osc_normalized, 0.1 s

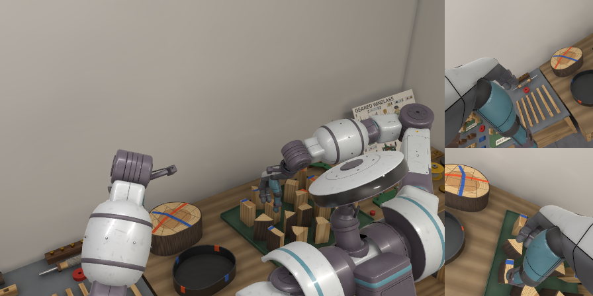R 574 -99 236, -16 13 -98, 98 -13 -17, 61, tips 22 18 153, 30 99 155, 6 99 155. L 433 476 516, 0 0 -100, -100 0 0, 119, tips 21 14 152, 30 -130 154, 6 -130 154. Base. Camera -607 812 1368, 73 -44 -52, -52 -85 -1

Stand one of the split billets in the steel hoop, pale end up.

[-0.072, -0.116, -0.087, -0.027, -0.035, 0.116, 0.02, -0.003, 0.023, -0.003, 0.000, -0.021, -0.003, 0.000, -0.007, -0.003, 0.000, 0.000, 0.000, 0.000, 0.000, 0.000, -1.00, 0.000, 0.000, 0.000, 0.000, 0.000, 0.000, 0.000, 0.000, 0.000, 0.000, 0.000, 0.000]
